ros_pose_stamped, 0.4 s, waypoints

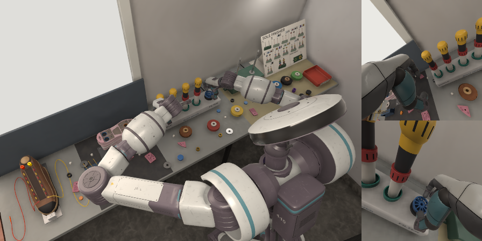R 787 -286 85, 2 3 -100, 100 0 2, 30, tips 24 24 135, 25 93 137, 9 55 80. L 658 122 262, 0 0 -100, -100 -10 0, 35, tips 24 -20 139, 23 -96 141, 9 -54 93. Base. Camera -110 476 1403, 50 -30 -81, -51 -86 1
right_pose: {position: {x: 0.7871, y: -0.2861, z: 0.0850}, orientation: {x: -0.707, y: -0.707, z: -0.016, w: 0.005}}
right_gripper: {position: 0.0302}
right_thumb: {thumb_x: 0.0244, thumb_y: 0.0237, thumb_z: 0.1353}
right_index: {index_x: 0.0246, index_y: 0.0930, index_z: 0.1374}
right_middle: {middle_x: 0.0085, middle_y: 0.0554, middle_z: 0.0796}
left_pose: {position: {x: 0.6578, y: 0.1223, z: 0.2622}, orientation: {x: 0.741, y: -0.672, z: 0.002, w: 0.001}}
left_gripper: {position: 0.0348}
left_thumb: {thumb_x: 0.0236, thumb_y: -0.0201, thumb_z: 0.1393}
left_index: {index_x: 0.0232, index_y: -0.0961, index_z: 0.1413}
left_middle: {middle_x: 0.0089, middle_y: -0.0544, middle_z: 0.0926}
base: {forward: 0.0000, left: 0.0000, turn_left: 0.000}

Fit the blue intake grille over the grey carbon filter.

right_pose: {position: {x: 0.7871, y: -0.2859, z: 0.0705}, orientation: {x: -0.707, y: -0.707, z: -0.019, w: 0.005}}
right_gripper: {position: 0.0154}
right_thumb: {thumb_x: 0.0254, thumb_y: 0.0355, thumb_z: 0.1323}
right_index: {index_x: 0.0260, index_y: 0.0820, index_z: 0.1343}
right_middle: {middle_x: 0.0085, middle_y: 0.0553, middle_z: 0.0802}
left_pose: {position: {x: 0.6579, y: 0.1223, z: 0.2624}, orientation: {x: 0.741, y: -0.672, z: 0.002, w: 0.001}}
left_gripper: {position: 0.0350}
left_thumb: {thumb_x: 0.0235, thumb_y: -0.0200, thumb_z: 0.1393}
left_index: {index_x: 0.0227, index_y: -0.0965, index_z: 0.1412}
left_middle: {middle_x: 0.0089, middle_y: -0.0548, middle_z: 0.0922}
base: {forward: -0.0001, left: 0.0000, turn_left: 0.000}
